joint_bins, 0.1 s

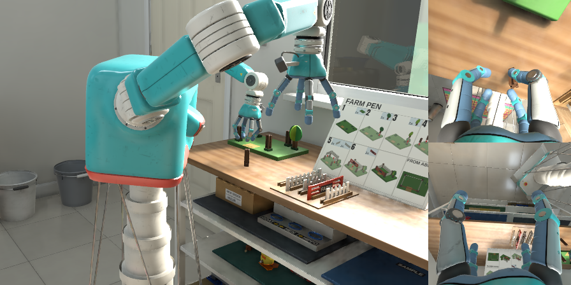R joints 114 78 -80 109 120 -98 -33, 399 -272 337, 0 0 -100, 0 100 0, 126, tips 0 -73 123, 72 0 123, 0 72 123, -72 0 123. L joints 61 101 -71 128 -79 73 53, 304 403 100, -14 -8 -99, 96 23 -16, 43, tips 0 28 124, 28 0 124, 0 -28 123, -28 0 123. Torso joints 356. Base. Camera 239 -1216 524, -3 96 -27, 100 4 2

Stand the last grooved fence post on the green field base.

128 128 128 128 128 128 128 255 128 128 128 128 128 128 128 128 128 128 128 128 140 122 117 130 128 128 148 87 128 128 128 128 128 128 128 128 128 128 128 128 128 128 128 128
